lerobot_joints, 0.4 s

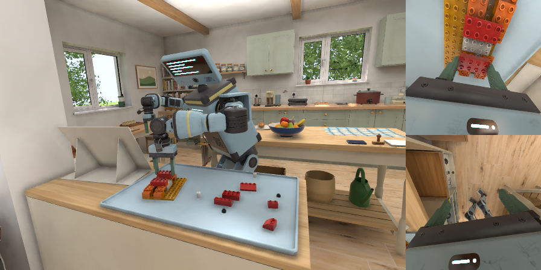R joints 136 69 -100 124 -81 93 -91, 408 -321 144, -1 0 -100, -57 -82 1, 110. L joints 115 63 -90 103 -92 88 -87, 499 362 67, 0 0 -100, 80 -60 0, 63. Torso joints 395. Base. Camera 712 1222 407, -42 -89 -21, -90 44 -5
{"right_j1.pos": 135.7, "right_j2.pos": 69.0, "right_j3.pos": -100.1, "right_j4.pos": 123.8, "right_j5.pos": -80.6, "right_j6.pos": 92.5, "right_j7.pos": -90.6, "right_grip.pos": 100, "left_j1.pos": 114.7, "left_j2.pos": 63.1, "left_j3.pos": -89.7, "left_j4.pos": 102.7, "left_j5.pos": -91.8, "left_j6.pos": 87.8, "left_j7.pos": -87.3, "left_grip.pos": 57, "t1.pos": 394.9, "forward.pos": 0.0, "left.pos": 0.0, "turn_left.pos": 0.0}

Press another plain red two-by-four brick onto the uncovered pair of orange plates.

{"right_j1.pos": 135.7, "right_j2.pos": 69.0, "right_j3.pos": -100.1, "right_j4.pos": 123.8, "right_j5.pos": -80.6, "right_j6.pos": 92.5, "right_j7.pos": -90.6, "right_grip.pos": 100, "left_j1.pos": 114.0, "left_j2.pos": 63.3, "left_j3.pos": -89.8, "left_j4.pos": 102.4, "left_j5.pos": -92.1, "left_j6.pos": 87.0, "left_j7.pos": -87.9, "left_grip.pos": 48, "t1.pos": 394.9, "forward.pos": -0.1, "left.pos": 0.0, "turn_left.pos": 0.0}
